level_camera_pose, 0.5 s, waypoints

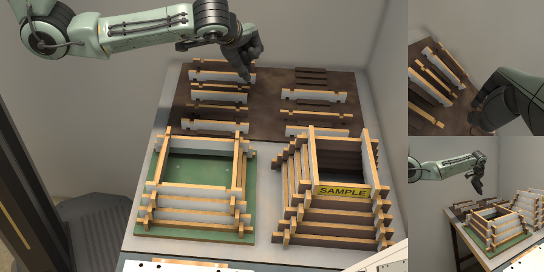R 92 675 861, 35 94 -6, 21 -1 98, 1, tips 19 42 149, 21 72 151, 8 52 89, -13 48 80. Base. Camera 818, -2 73 69, 100 2 0
R523669465535594494521499598001t500500500i500500500m500500500r500500500 B500500500

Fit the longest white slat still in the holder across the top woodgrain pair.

R510680493531595493522500598002r500500499
